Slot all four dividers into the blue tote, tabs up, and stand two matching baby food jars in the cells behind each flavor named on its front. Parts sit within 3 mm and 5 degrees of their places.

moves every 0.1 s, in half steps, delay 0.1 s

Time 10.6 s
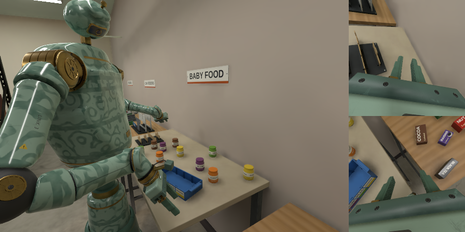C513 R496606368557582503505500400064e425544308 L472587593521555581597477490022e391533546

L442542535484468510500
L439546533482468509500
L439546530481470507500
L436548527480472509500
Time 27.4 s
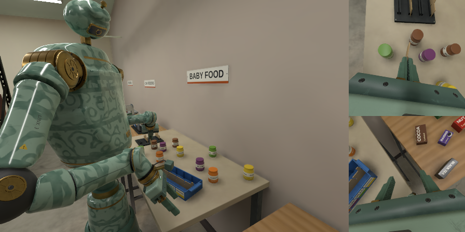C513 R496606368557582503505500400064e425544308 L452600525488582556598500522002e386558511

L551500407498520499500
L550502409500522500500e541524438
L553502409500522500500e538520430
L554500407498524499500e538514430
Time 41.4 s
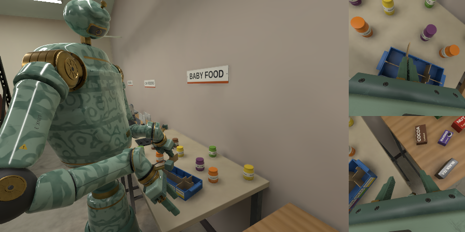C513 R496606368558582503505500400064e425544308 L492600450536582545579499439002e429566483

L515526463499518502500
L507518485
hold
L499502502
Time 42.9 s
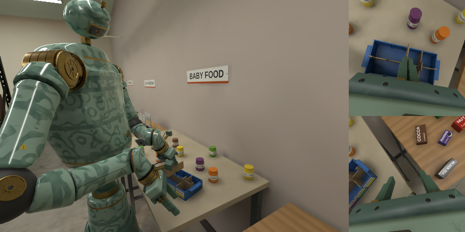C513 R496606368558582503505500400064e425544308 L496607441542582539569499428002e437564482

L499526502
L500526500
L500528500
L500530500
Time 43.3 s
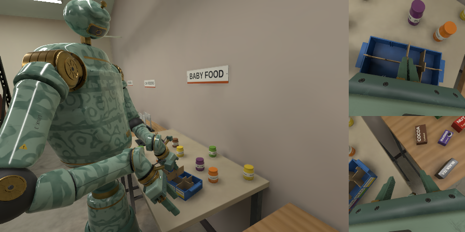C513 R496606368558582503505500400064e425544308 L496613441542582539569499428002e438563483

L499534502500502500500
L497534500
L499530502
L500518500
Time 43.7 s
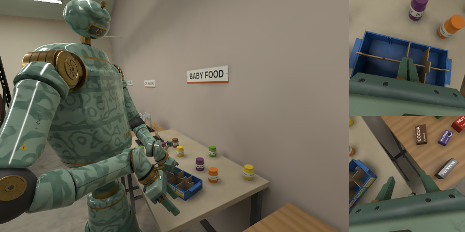C513 R496606368557582503505500400064e425544308 L496620441542582538569498428002e439563483

hold
hold
L497504500500500500513
hold
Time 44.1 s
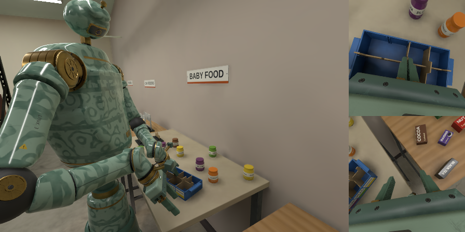C513 R496606368558582503505500400064e425544308 L496621441542582538569499427003e440562483

hold
hold
L500494500
L500474500501498498500e500500503
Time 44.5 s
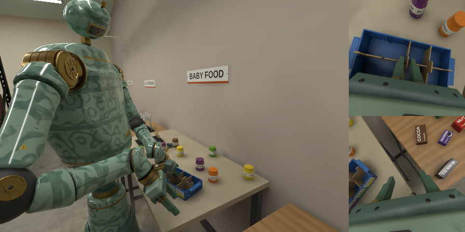C513 R496606368557582503505500400064e425544308 L496621441542582538569499427016e440562483

L498454509500494500500
L491454539498482499500
L481466570498470499507
L477480590498464499500
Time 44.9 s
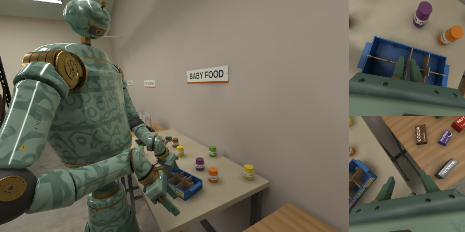C513 R496606368557582503505500400064e425544308 L494613447539583541575498434016e437563486

L475488599497462500500
L471494603497462500500
L471498603498462499500e456502547
L471500606498464499500
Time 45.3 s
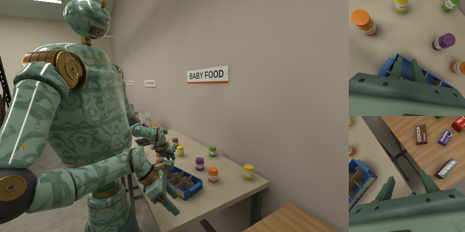C513 R496606368557582503505500400064e425544308 L489611468526584548590496458023e426566494

L471500606497466500500
L471500606497466503500
L473500605499468502500
L471500603499470502500
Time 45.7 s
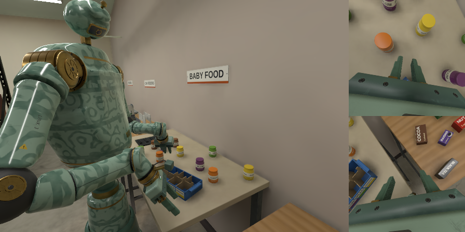C513 R496606368558582503505500400064e425544308 L482611491513585550598496483023e417565504

L471500603497470500500
L471500603497472500500e474480554
L471500603499474502500e478476557
L474500600499476502500
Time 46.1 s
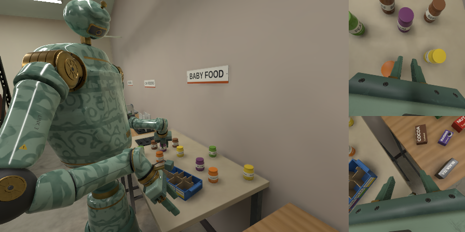C513 R496606368557582503505500400064e425544308 L476611514501587550600496505023e410561516

L475498602499476502500
L472498602497478503500
L472500602496480502500
L475500602497482500500
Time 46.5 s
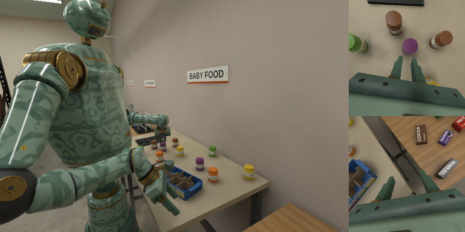C513 R496606368558582503505500400064e425544308 L470611537491588547597498522023e405555527

L474500603499484502500
L474498600499486502500
L474498600500486500500
L474500600500486500500
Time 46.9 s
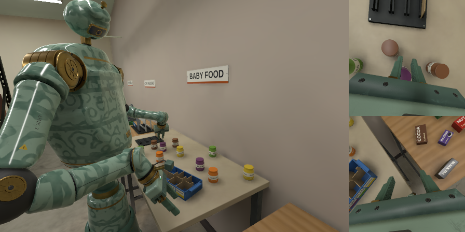C513 R496606368558582503505500400064e425544308 L464611560485588544594499534023e402546538

L475498602499488502500
L475498602499490502500
L475498602500492500500
L476498600500494500500
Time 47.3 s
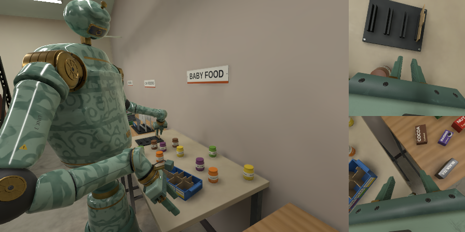C513 R496606368558582503505500400064e425544308 L459612582481589542591500542023e402539545

L475498602500496500500
L476500597500496500500
L479500594
L483502577
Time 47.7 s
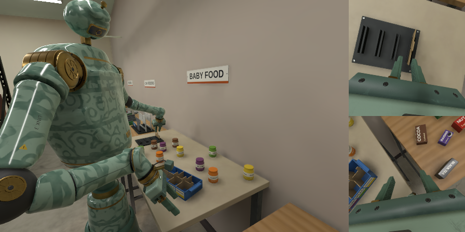C513 R496606368558582503505500400064e425544308 L453612605479589540589500546023e406534549

L486504551
L492504525
hold
L501500498
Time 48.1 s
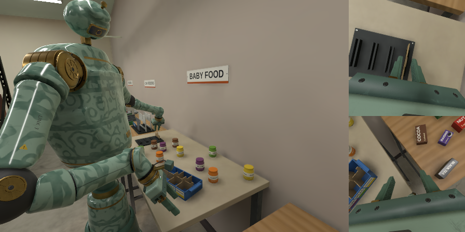C513 R496606368557582503505500400064e425544308 L451612615479589541589500546023e412533550

hold
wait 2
L501500498
hold
hold
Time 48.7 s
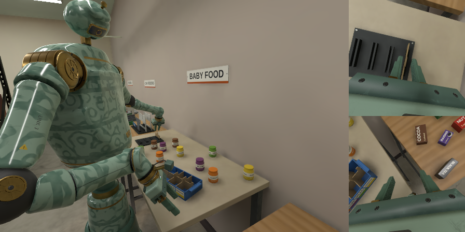C513 R496606368558582503505500400064e425544308 L451612614479589541589500546023e412533550

hold
L500514500
L499528502
L499530502501498498500
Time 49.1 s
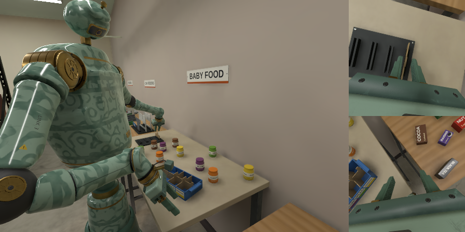C513 R496606368558582503505500400064e425544308 L451615614479589541589500546023e413534549

L499524502
L498516499500500500500
L501508498
hold
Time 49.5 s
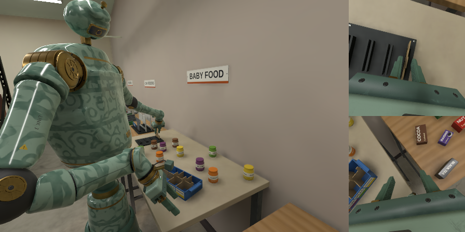C513 R496606368557582503505500400064e425544308 L451619614479589541589499546023e417536547

L500500500
L500500500500500500478
hold
L500498500
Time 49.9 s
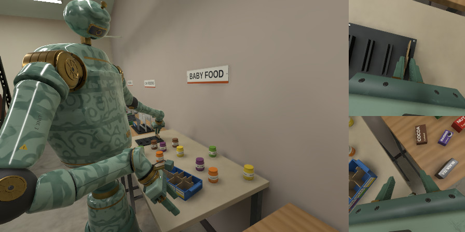C513 R496606368557582503505500400064e425544308 L451620614479589541589500546002e417537547

hold
R502498501 L500494500
R513488516499496502500 L498472499500502500500
R527478533499492502500 L499448494
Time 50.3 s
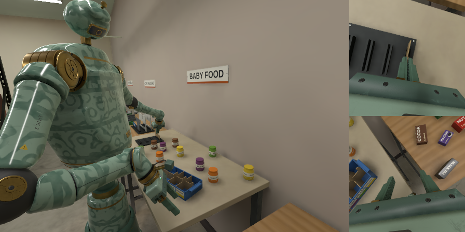C513 R497605368557582503506500400064e425544308 L451619614479589541589499546002e417536547

R543478554500490500500 L506434471500506500500e441472518
R558484571500486500500 L513432443500510500500
R564490579502484501500 L517446420500514500500
R566494581502484501500 L520464404499514502500
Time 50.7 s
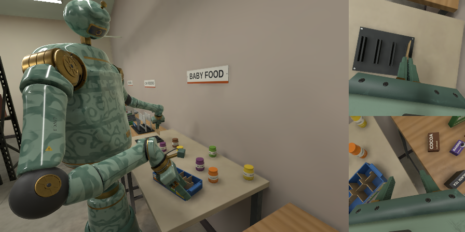C513 R508601382556582508515500401064e434549316 L453605606482588543591499540002e404530551

R566496581500484500500 L520480397499514502500
R566496581500484500500 L520490394497514500500
R566498581500484500500 L520496394497516500500
R566498581501484498500 L520498394500518500500e493520486
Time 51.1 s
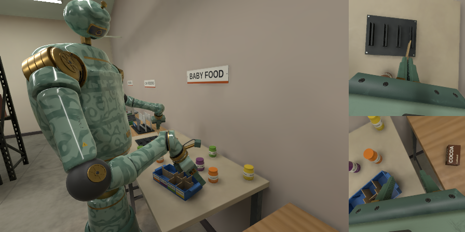C513 R522601399554583515527500404064e449553331 L458600584487588545595499530002e397528551

R566498583501484498500 L523500391500518500500e497526482
R564500582501486498500 L523500391498518499500e505530481
R564502577501486498500 L520500394497520500500e509532479
R559504573501486498500 L522502393499520502500
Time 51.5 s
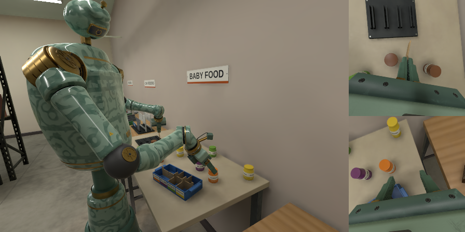C513 R537601418552582521538500407064e462551347 L463600560494588546599499516002e396533547

R546508557501488498500 L523500394500520500500
R529514537501492498500 L523500394498522499500
R514510517 L522500393498524499500
R503504503 L522500393500524500500
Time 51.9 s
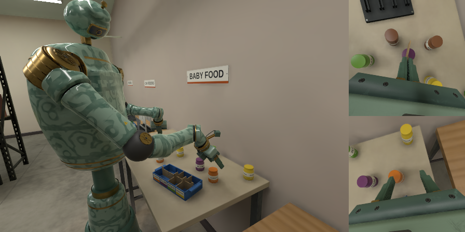C513 R546603429551582525545500411064e471546361 L468600537501589546600499499002e400542541

L520498394500524500500
L522498396500524500500
L523500394500526500500
L523500394498528499500
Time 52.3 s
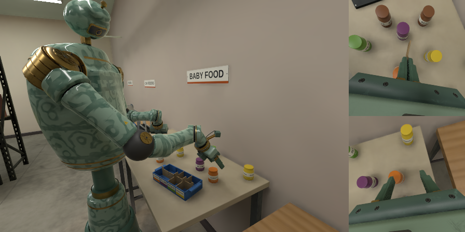C513 R546604429551582526545500411064e471546362 L473600513510588546598499481002e405553529

L522500393498528499500
L522500393499528502500
L523500394500528500500
L522500393498530499500
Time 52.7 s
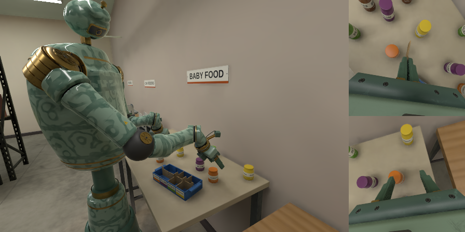C513 R546604429551582526545500411064e471546362 L478600490519588543592500460002e412561515

L520500394498530499500
L523502394499532502500
L523504394499532502500
L519506402498530499500
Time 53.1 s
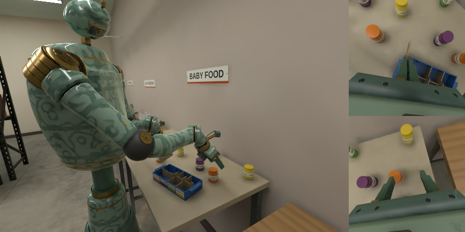C513 R546604429551582526545500411064e471546362 L483600466529588537580500439002e421565502

L513516428498524499500
L508524460497514500500e534494500
L504516483497506500500e522494505
L500506497
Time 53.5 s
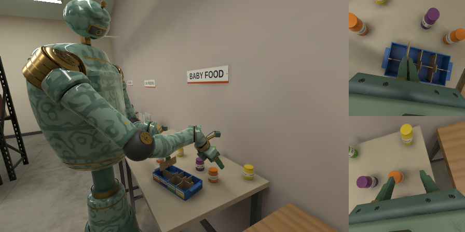C513 R546604429551582526545500411064e471546362 L486604452534588532570499428002e429565496

R500498500
hold
hold
hold
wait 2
